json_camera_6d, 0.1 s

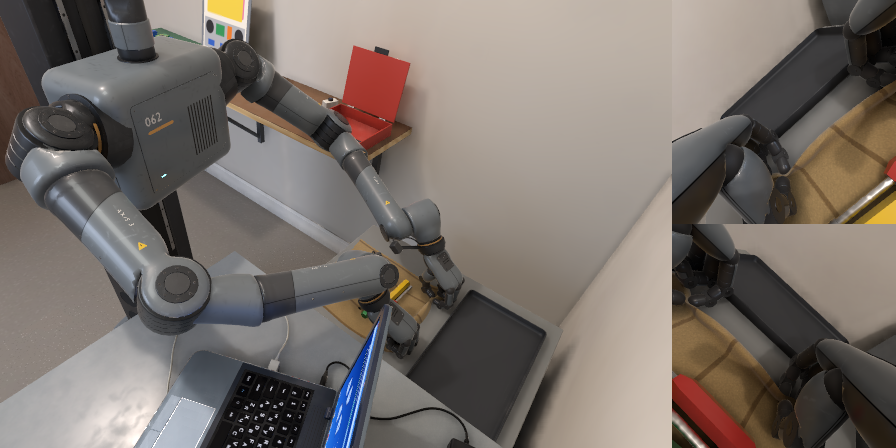R 130 265 865, -6 76 65, 85 38 -36, 0, tips 17 35 107, 24 50 109, 6 44 75, -13 40 67. L 244 189 964, -7 76 65, -69 -50 52, 0, tips 17 -35 107, 24 -51 109, 6 -44 75, -13 -40 67. Base. Camera 753, 6 -76 -65
{"right": {"position": [0.130, 0.265, 0.865], "rotation": [0.523, -0.535, 0.664, 0.851, 0.380, -0.364], "gripper": 0.000, "thumb": [0.017, 0.035, 0.107], "index": [0.024, 0.050, 0.109], "middle": [0.006, 0.044, 0.075], "ring": [-0.013, 0.040, 0.067]}, "left": {"position": [0.244, 0.189, 0.964], "rotation": [-0.718, 0.412, -0.561, -0.693, -0.503, 0.517], "gripper": 0.000, "thumb": [0.017, -0.035, 0.107], "index": [0.024, -0.051, 0.109], "middle": [0.006, -0.044, 0.075], "ring": [-0.013, -0.040, 0.067]}, "base": [0.000, 0.000, 0.000]}

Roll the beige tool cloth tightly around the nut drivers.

{"right": {"position": [0.130, 0.269, 0.866], "rotation": [0.523, -0.531, 0.666, 0.850, 0.382, -0.363], "gripper": 0.000, "thumb": [0.017, 0.037, 0.107], "index": [0.024, 0.048, 0.108], "middle": [0.006, 0.044, 0.075], "ring": [-0.013, 0.040, 0.067]}, "left": {"position": [0.242, 0.194, 0.970], "rotation": [-0.718, 0.413, -0.561, -0.692, -0.509, 0.511], "gripper": 0.000, "thumb": [0.017, -0.036, 0.108], "index": [0.025, -0.049, 0.109], "middle": [0.006, -0.044, 0.074], "ring": [-0.013, -0.040, 0.067]}, "base": [0.000, 0.000, 0.000]}
